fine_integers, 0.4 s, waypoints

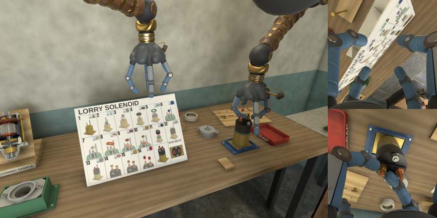R 404 -47 150, 0 0 -100, 49 87 0, 19, tips 0 -19 163, 144 0 159, 0 20 162, -140 0 163. L 505 384 319, 0 0 -100, -17 -99 0, 83, tips 0 51 179, 52 0 179, 0 -51 178, -52 0 179. Base. Camera -191 553 569, 86 -28 -43, -32 -95 -3
40427,-4722,14962,-8040,-30369,20,1939,0,-1942,16295,14396,2,15940,50,1957,16236,-13970,-13,16306,50455,38431,31890,-31295,2627,8,8306,0,5138,17923,5171,16,17880,21,-5128,17842,-5165,26,17895,0,0,0

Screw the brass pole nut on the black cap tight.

40490,-4734,14911,-8354,-30274,42,1141,0,-1442,16295,14571,2,15808,49,1557,16336,-14576,-13,15801,50439,38439,31895,-31296,2627,7,8330,0,5136,17928,5119,16,17870,21,-5107,17841,-5174,26,17889,6,-17,-1
